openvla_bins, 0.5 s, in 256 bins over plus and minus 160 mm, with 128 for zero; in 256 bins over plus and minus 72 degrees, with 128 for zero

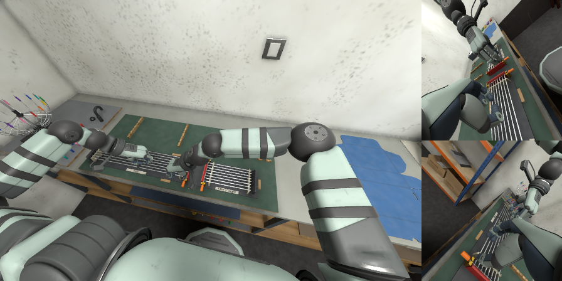R -132 147 573, -1 64 77, -97 -18 14, 35, tips 12 16 105, 20 63 106, 6 63 105, -8 34 55. L -282 97 600, 1 62 78, -98 17 -13, 3, tips 14 -28 91, 15 -51 92, 5 -37 62, -8 -34 55. Base. Head 12 52. Camera 689, 0 -62 -79

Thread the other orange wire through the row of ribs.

done
